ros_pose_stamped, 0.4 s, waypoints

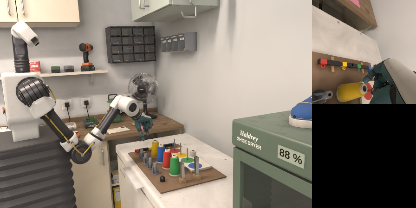R 520 -194 129, 22 -16 -96, 73 68 5, 40, tips 15 8 124, 15 83 126, 6 43 74, -10 40 66, -22 40 60. Base. Camera -88 -1364 545, 49 85 -19, 86 -51 -4
pose: {position: {x: 0.5204, y: -0.1940, z: 0.1286}, orientation: {x: 0.397, y: 0.907, z: -0.029, w: 0.134}}
gripper: {position: 0.0402}
thumb: {thumb_x: 0.0153, thumb_y: 0.0081, thumb_z: 0.1245}
index: {index_x: 0.0151, index_y: 0.0831, index_z: 0.1257}
middle: {middle_x: 0.0061, middle_y: 0.0434, middle_z: 0.0740}
ring: {ring_x: -0.0099, ring_y: 0.0401, ring_z: 0.0663}
little: {little_x: -0.0217, little_y: 0.0395, little_z: 0.0596}
base: {forward: 0.0000, left: 0.0000, turn_left: 0.000}

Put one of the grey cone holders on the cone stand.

pose: {position: {x: 0.5075, y: -0.1863, z: 0.1036}, orientation: {x: 0.287, y: 0.941, z: -0.038, w: 0.177}}
gripper: {position: 0.0289}
thumb: {thumb_x: 0.0153, thumb_y: 0.0185, thumb_z: 0.1245}
index: {index_x: 0.0152, index_y: 0.0764, index_z: 0.1257}
middle: {middle_x: 0.0060, middle_y: 0.0441, middle_z: 0.0740}
ring: {ring_x: -0.0100, ring_y: 0.0404, ring_z: 0.0665}
little: {little_x: -0.0212, little_y: 0.0397, little_z: 0.0597}
base: {forward: 0.0000, left: -0.0001, turn_left: 0.000}
